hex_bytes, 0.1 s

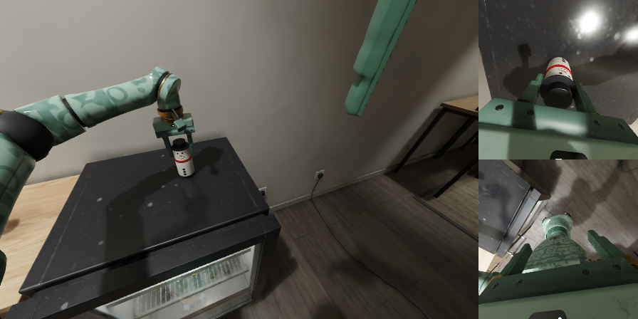R 154 45 120, 0 100 0, 95 0 -31, 110. L -197 332 464, 0 100 1, -95 0 -32, 56. Base. Camera 1315, 0 62 78, 100 0 0

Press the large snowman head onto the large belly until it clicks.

8008008008008008000007FF7FE80B800800800986800800800
